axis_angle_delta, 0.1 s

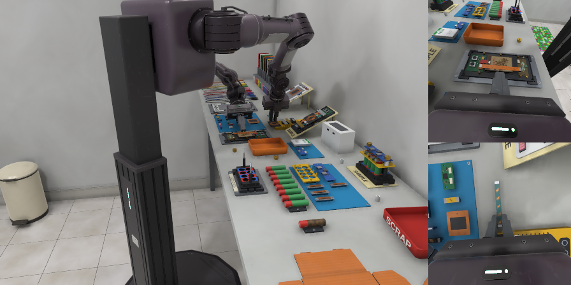R 594 47 865, 21 31 -93, 83 -55 0, 10. L 389 32 874, -46 -71 -52, -84 55 0, 0. Base. Camera -562 -950 1391, 58 72 -39, 77 -64 -3

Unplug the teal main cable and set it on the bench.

right position: 0.0 -0.2 -0.1; rotation: 0.98 -0.09 -0.15 0.1; gripper: 2.5
left position: -1.4 -1.5 -0.8; rotation: -0.61 0.60 -0.52 1.1
base: 0.0 0.0 0.0
